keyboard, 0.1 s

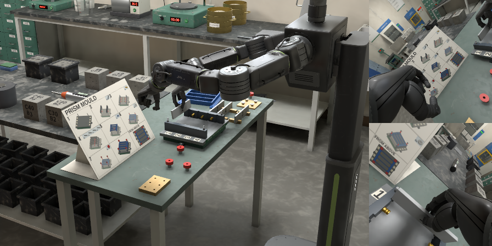R -25 892 2170, 14 99 -8, -87 16 47, 3, tips 13 31 104, 21 47 105, 5 47 105, -8 34 48, -18 34 44. L -130 735 1761, 0 100 1, 72 0 -69, 11, tips 14 -23 91, 14 -56 92, 6 -37 62, -8 -34 56, -18 -33 50. Base. Camera 1815, 0 41 91, 100 1 0

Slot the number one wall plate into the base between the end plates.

R> x3
